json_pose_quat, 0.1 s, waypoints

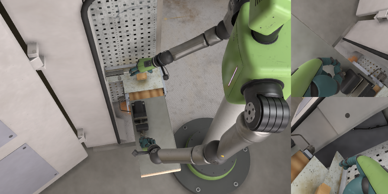R 450 -326 555, 22 -23 -95, 96 22 17, 96, tips 15 -12 123, 23 106 124, 6 106 125, -10 40 66, -21 39 60. L 421 30 526, 13 -97 -22, -21 -24 95, 0, tips 33 -78 95, 29 -111 121, 5 -40 64, -10 -37 59, -22 -38 55. Camera 388 602 2095, 2 -45 -89, -100 -2 -1
{"right": {"position": [0.450, -0.326, 0.555], "rotation": [0.159, 0.625, 0.764, -0.019], "gripper": 0.096, "thumb": [0.015, -0.012, 0.123], "index": [0.023, 0.106, 0.124], "middle": [0.006, 0.106, 0.125], "ring": [-0.010, 0.040, 0.066], "little": [-0.021, 0.039, 0.060]}, "left": {"position": [0.421, 0.030, 0.526], "rotation": [0.615, 0.779, -0.043, 0.118], "gripper": 0.000, "thumb": [0.033, -0.078, 0.095], "index": [0.029, -0.111, 0.121], "middle": [0.005, -0.040, 0.064], "ring": [-0.010, -0.037, 0.059], "little": [-0.022, -0.038, 0.055]}}

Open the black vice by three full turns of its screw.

{"right": {"position": [0.450, -0.327, 0.552], "rotation": [0.158, 0.626, 0.763, -0.017], "middle": [0.005, 0.106, 0.125]}, "left": {"position": [0.409, 0.025, 0.528], "rotation": [0.613, 0.779, -0.049, 0.120], "thumb": [0.033, -0.079, 0.094], "index": [0.029, -0.110, 0.121], "little": [-0.022, -0.037, 0.054]}}
